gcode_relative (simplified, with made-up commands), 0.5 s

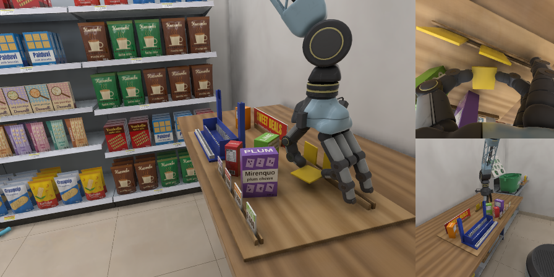R 740 -114 843, 0 0 -100, 3 -100 0, 44, tips 0 -36 158, 30 102 173, 0 31 160, -30 101 173. Camera 303 -426 1126, 44 83 -36, 87 -49 -7

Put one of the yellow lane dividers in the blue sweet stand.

G91 G1 X-0.8 Y-0.5 Z12.9 A0.0 B0.0 C-0.5 S28.6
M100 (index) 0.0 -2.1 0.0
